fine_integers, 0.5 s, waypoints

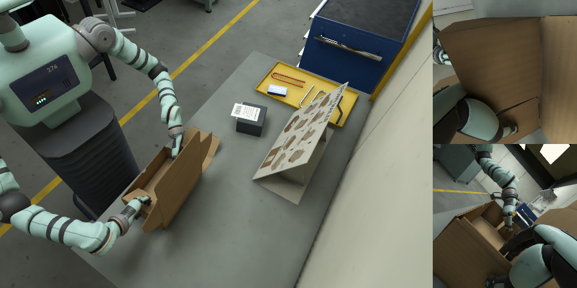R 513 -56 896, -6 34 -94, -14 93 34, 33, tips 13 19 104, 18 64 105, 3 65 105. L 504 193 871, 82 15 -55, -18 98 0, 0, tips 12 -34 104, 18 -42 104, 7 -43 104. Base. Camera 926 -173 1773, -36 45 -81, 77 64 1
51283,-5633,89632,2298,-30542,-5410,3269,1294,1908,10388,1759,6364,10494,315,6510,10476,50449,19272,87061,-1938,21502,1094,0,1217,-3350,10426,1786,-4230,10445,730,-4327,10427,0,0,0

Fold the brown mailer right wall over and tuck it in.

51247,-5555,86680,2692,-31070,-2064,2031,1296,2565,10314,1759,5654,10434,317,5953,10448,50454,19265,87036,-1913,21443,1116,0,1866,-6975,8112,1526,-2036,9071,373,-3273,9822,-6,-6,1
